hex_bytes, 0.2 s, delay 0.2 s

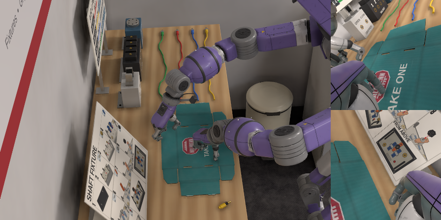R -78 1465 1425, 14 99 9, -78 16 -61, 31, tips 15 15 108, 16 79 109, 6 44 74, -10 40 66. L 59 1482 1350, -1 100 0, 68 0 -74, 49, tips 15 -2 124, 15 -89 124, 6 -43 75, -10 -41 66. Base. Camera 1498, -4 68 73, 100 6 0

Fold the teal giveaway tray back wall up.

7FF81688A800800800AB8800800800800800800800800800800800800800800800800800800A4C8008008007FA80580D800800800800800800800800800
